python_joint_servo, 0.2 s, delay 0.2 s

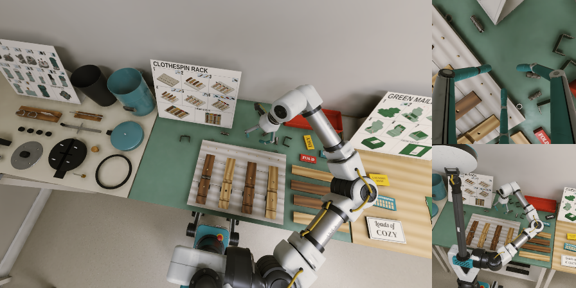R joints 112 41 -74 88 -84 101 -63, 636 -122 911, 8 14 -99, 38 -92 -11, 61, tips 0 -37 199, 32 19 199, -32 19 199. Torso joints 150. Base. Camera 283 4 1633, 35 7 -93, 18 -98 0
arm.servo_j([1.962, 0.714, -1.294, 1.531, -1.466, 1.760, -1.107])
arm.gripper.move(0.061)
arm.move_thumb(0.000, -0.037, 0.199)
arm.move_index(0.032, 0.019, 0.199)
arm.move_middle(-0.032, 0.019, 0.199)
torso.move(0.150)
base.move(0.000, 0.000, 0.000)

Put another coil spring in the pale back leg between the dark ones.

arm.servo_j([1.934, 0.760, -1.265, 1.428, -1.537, 1.707, -1.929])
arm.move_thumb(0.000, -0.038, 0.199)
arm.move_index(0.032, 0.018, 0.199)
